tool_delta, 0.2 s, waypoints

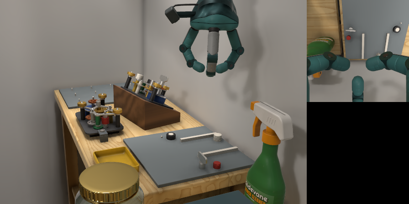R 117 170 678, -1 100 0, 14 0 99, 27, tips 0 -22 137, 19 11 137, -19 11 137. Base. Camera 379, 0 32 95, 100 -1 0

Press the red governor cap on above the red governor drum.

R473482489501499511499i500500500m500500500 B500500499
